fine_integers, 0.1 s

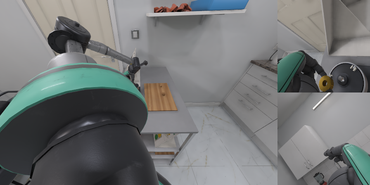R 510 -246 642, 82 57 4, 51 -76 40, 96, tips 15 -12 123, 21 106 124, 4 106 125, -13 107 122, -28 104 102. L 268 682 138, -1 -1 -100, 22 -97 0, 16, tips 15 -26 124, 15 -67 126, 7 -45 63, -10 -42 56, -22 -41 51. Base. Head 63 40. Camera 53 77 568, 33 69 -65, 89 -45 -3
51029,-24554,64218,-18223,-10203,-21569,9600,1495,-1202,12307,2111,10565,12424,395,10633,12532,-1254,10668,12163,-2813,10436,10222,26768,68165,13781,31158,3510,-192,1552,1476,-2556,12420,1529,-6687,12552,673,-4531,6282,-995,-4232,5601,-2175,-4134,5106,0,0,0,11028,6896

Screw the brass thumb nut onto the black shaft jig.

51052,-24568,64213,-18226,-10199,-21567,9600,1492,-1200,12307,2112,10562,12425,393,10631,12533,-1256,10666,12164,-2814,10435,10224,26761,68109,13788,31225,3504,-275,4,1589,-3705,12145,1687,-5460,12205,674,-4456,6245,-1006,-4244,5575,-2127,-4093,5142,14,-10,-1,11025,6894
